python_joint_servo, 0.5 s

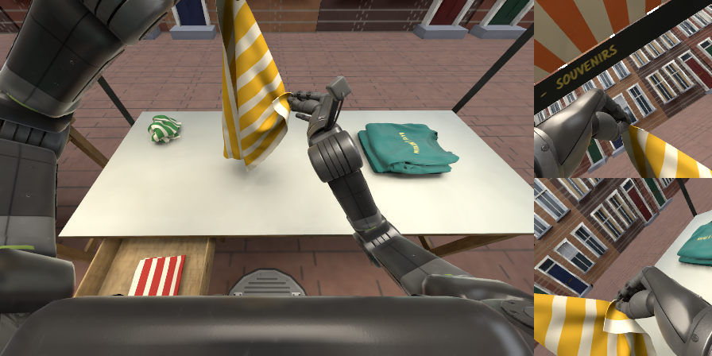R joints 33 13 -35 134 -16 -85 118, 488 -69 1201, 75 63 -17, 64 -77 -1, 0, tips 13 38 125, 23 50 126, 3 51 127, -13 46 121, -28 49 109. L joints 91 35 -54 120 21 -75 61, 517 69 1410, 84 -22 -50, -49 11 -86, 0, tips 12 -42 124, 22 -48 125, 2 -47 125, -13 -47 122, -27 -49 109. Torso joints 364. Base. Head 0 54. Camera 67 0 1446, 58 0 -81, 0 -100 0
right.servo_j([0.574, 0.229, -0.606, 2.343, -0.279, -1.483, 2.054])
right.gripper.move(0.000)
right.move_thumb(0.013, 0.038, 0.125)
right.move_index(0.023, 0.050, 0.126)
right.move_middle(0.003, 0.051, 0.127)
right.move_ring(-0.013, 0.046, 0.121)
right.move_little(-0.028, 0.049, 0.109)
left.servo_j([1.584, 0.604, -0.949, 2.090, 0.366, -1.305, 1.069])
left.gripper.move(0.000)
left.move_thumb(0.012, -0.042, 0.124)
left.move_index(0.022, -0.048, 0.125)
left.move_middle(0.002, -0.047, 0.125)
left.move_ring(-0.013, -0.047, 0.122)
left.move_little(-0.027, -0.049, 0.109)
torso.move(0.364)
base.move(0.000, 0.000, 0.000)
head.move(0.001, 0.942)

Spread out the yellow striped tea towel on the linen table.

right.servo_j([0.570, 0.230, -0.607, 2.344, -0.274, -1.474, 2.051])
right.move_thumb(0.017, 0.057, 0.119)
right.move_index(0.020, 0.039, 0.121)
right.move_middle(0.004, 0.043, 0.123)
right.move_ring(-0.013, 0.047, 0.121)
left.servo_j([1.594, 0.602, -0.951, 2.087, 0.374, -1.307, 1.055])
left.move_thumb(0.019, -0.072, 0.109)
left.move_index(0.019, -0.031, 0.117)
left.move_middle(0.005, -0.037, 0.120)
left.move_little(-0.028, -0.049, 0.109)
torso.move(0.363)
head.move(-0.001, 0.941)
